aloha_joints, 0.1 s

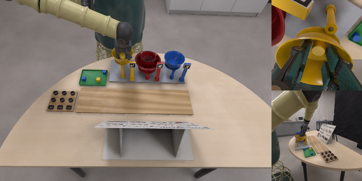R joints 126 22 68 118 -39 -77 68, 461 53 153, -40 -6 -91, 17 -99 0, 30. Torso joints 417. Camera 1191 101 827, -58 3 -81, 0 100 4
[2.200, 0.381, 1.187, 2.062, -0.677, -1.347, 1.191, 0.27, 0.417]

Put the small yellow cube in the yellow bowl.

[2.233, 0.394, 1.205, 2.055, -0.659, -1.377, 1.199, 0.27, 0.416]
